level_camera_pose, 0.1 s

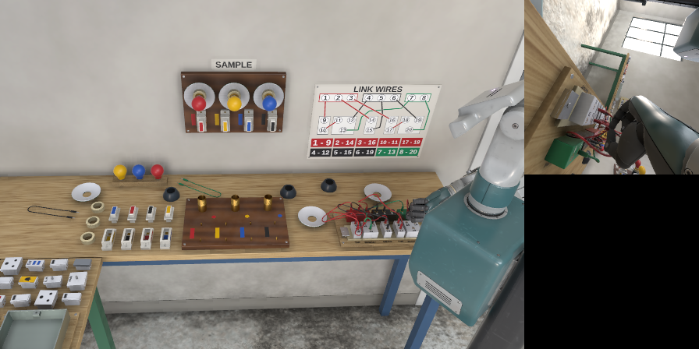R 484 981 1054, -79 46 40, -45 0 -89, 0, tips 17 38 107, 19 52 109, 7 45 62, -10 44 55, -22 42 50. Base. Camera 1916, 2 63 78, 100 -3 0
R621745514421546540455500411000t500500500i500500500m500500500r500500500l500500500 B500500500

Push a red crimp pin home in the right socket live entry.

R622746513415532542455498411000t502514492i503486490m500500501l501500500
